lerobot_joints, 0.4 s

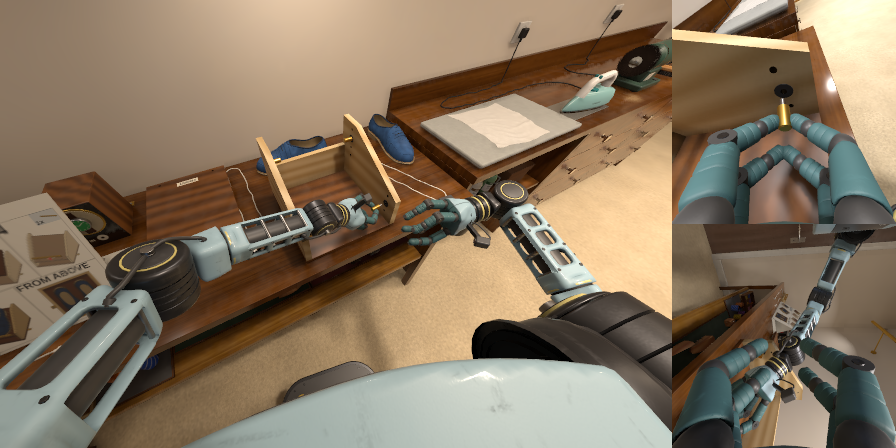R joints -16 47 20 102 131 -94 -84, 354 -269 188, 2 99 -14, 1 14 99, 32, tips 18 -24 131, 19 24 131, -19 24 131, -19 -23 131. L joints 69 -5 -102 61 -119 15 -98, 520 -248 65, 34 -77 -54, -92 -17 -34, 6, tips 19 12 131, 19 -11 129, -19 -5 128, -19 4 128. Torso joints 752. Base. Camera 124 -24 591, 58 -17 -80, -29 -96 0
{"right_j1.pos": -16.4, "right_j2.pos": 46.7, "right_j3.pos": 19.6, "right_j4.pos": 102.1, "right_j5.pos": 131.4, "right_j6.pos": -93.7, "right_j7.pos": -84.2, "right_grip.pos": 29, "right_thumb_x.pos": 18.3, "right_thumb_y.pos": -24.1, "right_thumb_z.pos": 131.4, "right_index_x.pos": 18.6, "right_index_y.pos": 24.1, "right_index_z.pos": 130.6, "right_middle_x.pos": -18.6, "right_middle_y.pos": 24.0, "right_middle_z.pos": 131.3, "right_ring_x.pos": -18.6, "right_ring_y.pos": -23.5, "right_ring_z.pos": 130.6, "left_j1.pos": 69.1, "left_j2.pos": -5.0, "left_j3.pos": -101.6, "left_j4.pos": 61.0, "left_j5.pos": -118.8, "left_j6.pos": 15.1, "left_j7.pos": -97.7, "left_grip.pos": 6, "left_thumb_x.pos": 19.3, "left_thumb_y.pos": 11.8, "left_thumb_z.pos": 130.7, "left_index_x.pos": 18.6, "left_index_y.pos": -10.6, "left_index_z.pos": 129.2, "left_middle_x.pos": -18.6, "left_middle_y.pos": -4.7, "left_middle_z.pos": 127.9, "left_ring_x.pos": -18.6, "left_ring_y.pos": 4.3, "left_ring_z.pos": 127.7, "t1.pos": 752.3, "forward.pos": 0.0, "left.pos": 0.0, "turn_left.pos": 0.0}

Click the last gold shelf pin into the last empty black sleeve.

{"right_j1.pos": -16.3, "right_j2.pos": 46.6, "right_j3.pos": 19.4, "right_j4.pos": 101.8, "right_j5.pos": 131.3, "right_j6.pos": -93.7, "right_j7.pos": -84.3, "right_grip.pos": 29, "right_thumb_x.pos": 18.3, "right_thumb_y.pos": -24.1, "right_thumb_z.pos": 130.9, "right_index_x.pos": 18.6, "right_index_y.pos": 24.8, "right_index_z.pos": 130.6, "right_middle_x.pos": -18.6, "right_middle_y.pos": 23.5, "right_middle_z.pos": 130.8, "right_ring_x.pos": -18.6, "right_ring_y.pos": -23.3, "right_ring_z.pos": 130.9, "left_j1.pos": 72.1, "left_j2.pos": -7.1, "left_j3.pos": -105.8, "left_j4.pos": 57.7, "left_j5.pos": -100.3, "left_j6.pos": 12.8, "left_j7.pos": -112.0, "left_grip.pos": 0, "left_thumb_x.pos": 18.8, "left_thumb_y.pos": -19.7, "left_thumb_z.pos": 111.1, "left_index_x.pos": 17.6, "left_index_y.pos": 33.4, "left_index_z.pos": 87.2, "left_middle_x.pos": -18.6, "left_middle_y.pos": 32.0, "left_middle_z.pos": 94.6, "left_ring_x.pos": -18.6, "left_ring_y.pos": -31.9, "left_ring_z.pos": 94.4, "t1.pos": 752.3, "forward.pos": 0.0, "left.pos": 0.1, "turn_left.pos": 0.0}
